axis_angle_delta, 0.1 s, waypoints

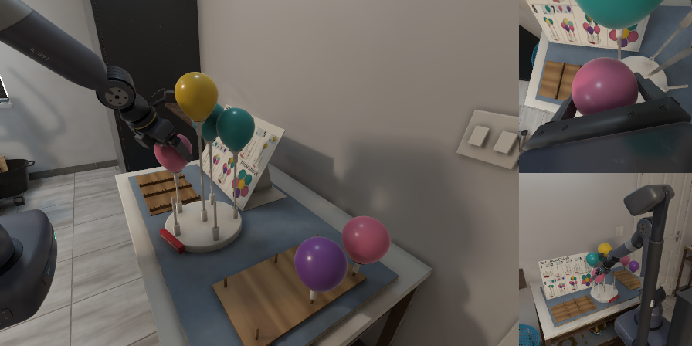R 478 114 1072, 52 24 -82, 43 -90 1, 98. Base. Camera 321 -548 1340, 50 74 -45, 84 -54 5

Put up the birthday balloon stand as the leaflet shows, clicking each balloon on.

position: -0.1 0.0 -0.7; rotation: -0.26 0.96 0.12 0.7; gripper: 9.0
base: 0.0 0.0 0.0
